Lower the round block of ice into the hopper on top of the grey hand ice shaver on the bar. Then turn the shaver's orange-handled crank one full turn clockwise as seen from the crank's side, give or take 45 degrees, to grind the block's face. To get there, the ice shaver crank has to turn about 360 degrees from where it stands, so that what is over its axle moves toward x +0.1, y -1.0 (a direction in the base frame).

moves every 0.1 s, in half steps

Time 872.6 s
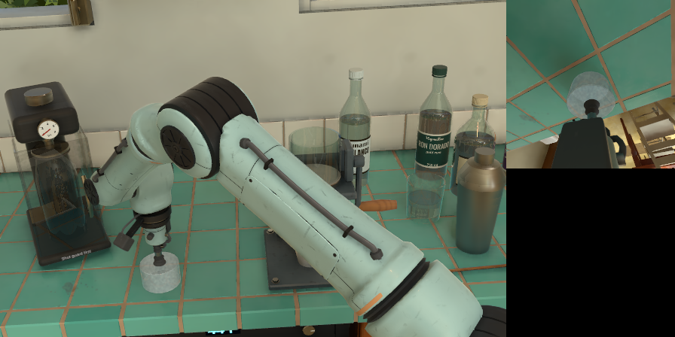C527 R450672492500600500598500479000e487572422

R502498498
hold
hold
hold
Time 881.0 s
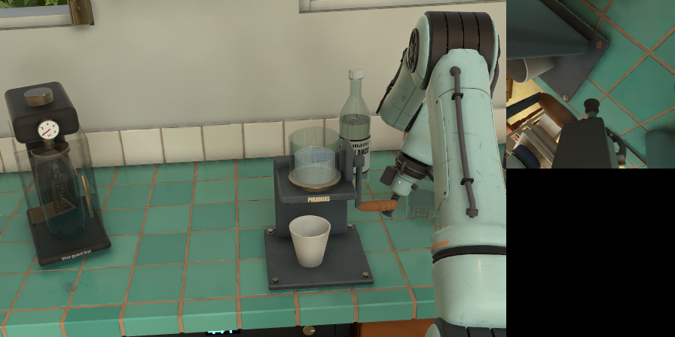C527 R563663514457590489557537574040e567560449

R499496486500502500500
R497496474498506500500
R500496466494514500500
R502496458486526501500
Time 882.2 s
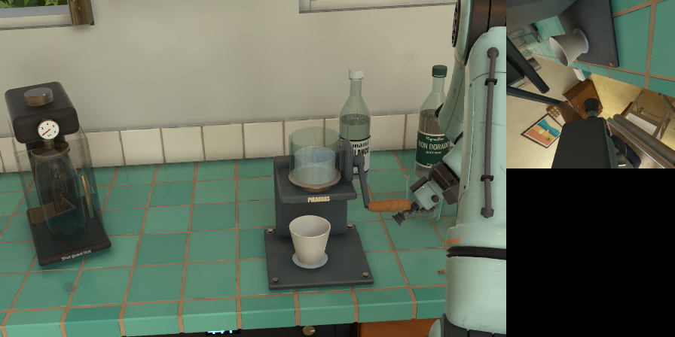C527 R561648486419558489559580489040e577549437

R487426469456530548500
R487422477452524548500
R489418485446518541500e531500489
R492416494442514537500
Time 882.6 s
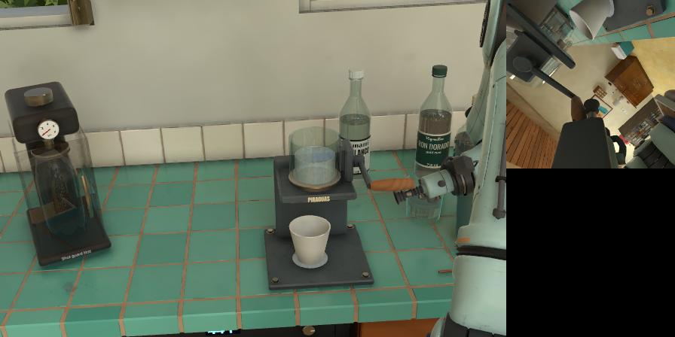C527 R559633482403523489525582448040e585549435

R494414504439510529500
R495416514435508519500
R497420526440508503500
R498424538444508489500
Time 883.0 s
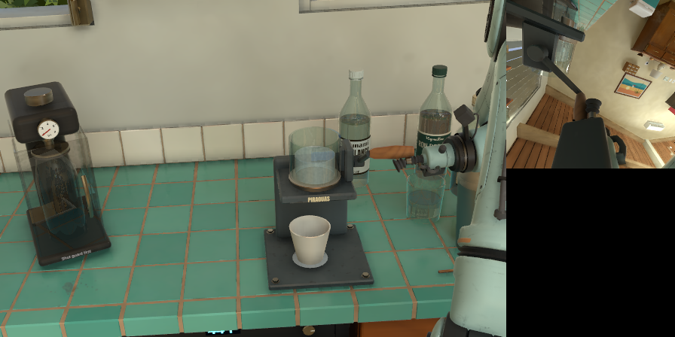C527 R559618485401508490513551415040e586547432

R498432550449508477500
R497440560454506468500
R497450568460502462500
R496460572466498458500
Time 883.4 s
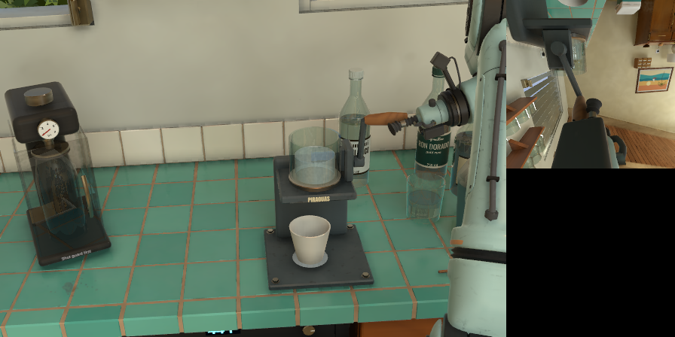C527 R559607498405528488517516403040e579544431

R496476576466498460500
R496488580464504464500
R494504582461516472500
R492514578459530480500
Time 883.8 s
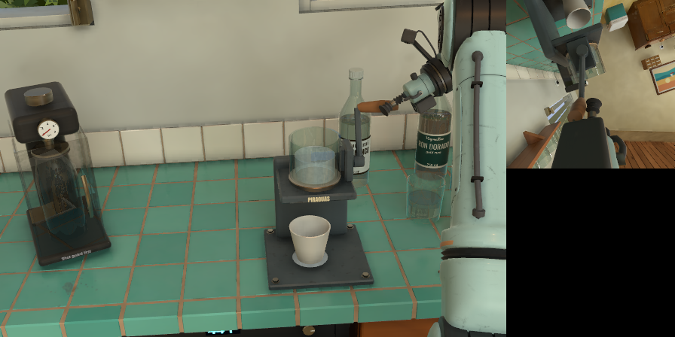C527 R558606514412545483510483402040e573550439

R495526570453540486500
R495532564450548492500
R495540556448550495500
R498542548446548497500
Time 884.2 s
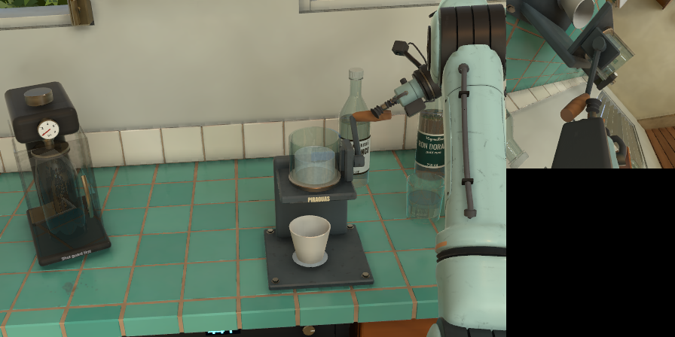C527 R556614526411546495477448418040e572558446

R500548542442546499500
R502552536440544499500
R505560528440542497500
R505566520442544495500
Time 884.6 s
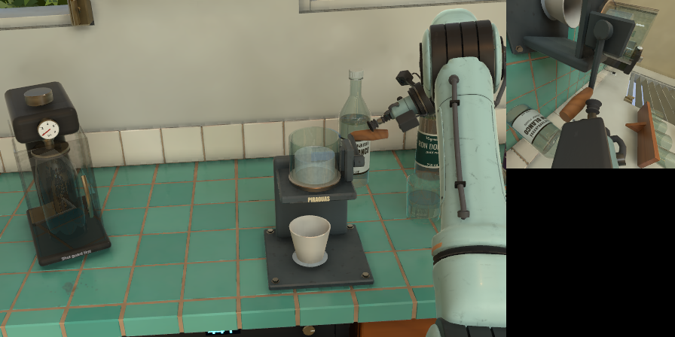C527 R556623532411546502458422453040e571564451

R505572512448548489500
R506578502455550486500
R509578486465552480500
R509576474475550475500
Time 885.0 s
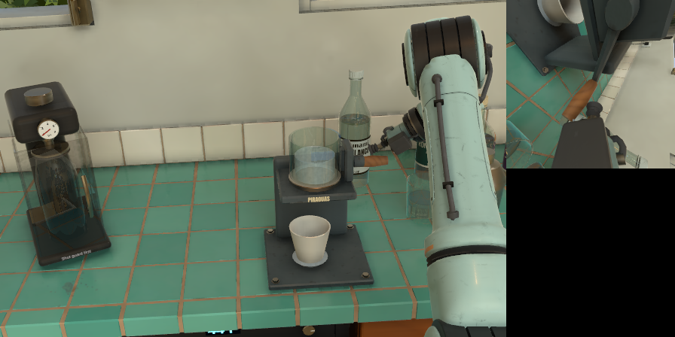C527 R556640533422560519440420504040e566563451

R508572460483540473500
R509566448485530475500
R507554438487518479500
R505544434487508483500
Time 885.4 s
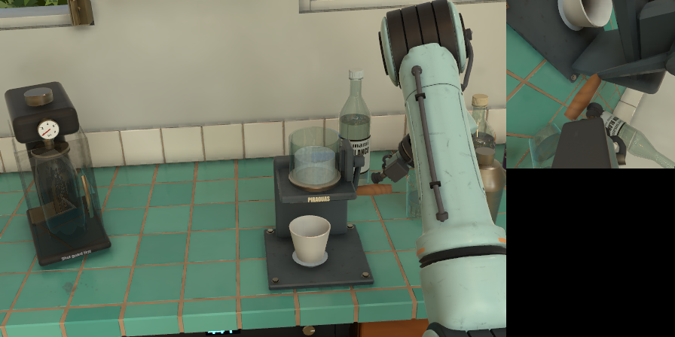C527 R558651523438574526430433524040e557557446

R503532438489502489500
R503520448490500492500
R502512458492498494500
R502508468494498498500
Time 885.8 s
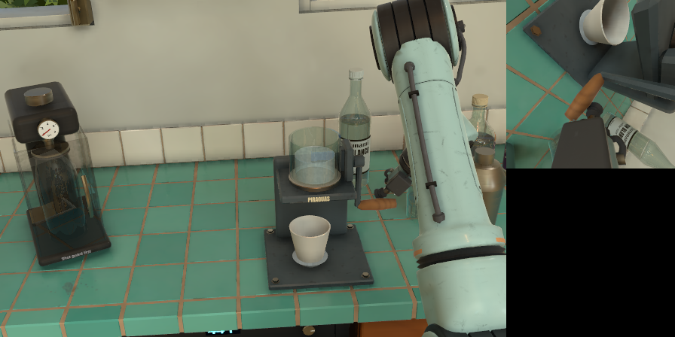C527 R558654514442579521426438528040e553553444

R501506478
R501506486498500500500
hold
hold
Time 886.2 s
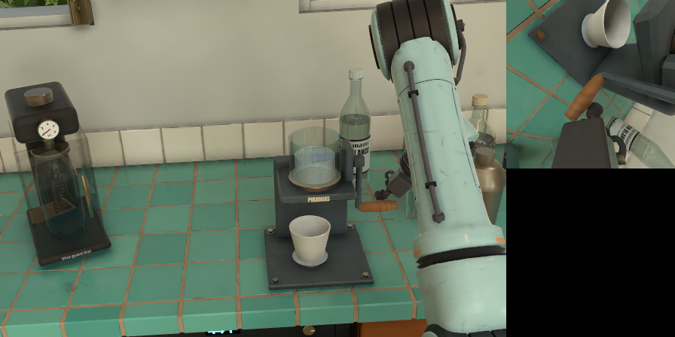C527 R558655513442579520426439529040e553553443

R508492500
R518476507
R526454503
R532438494
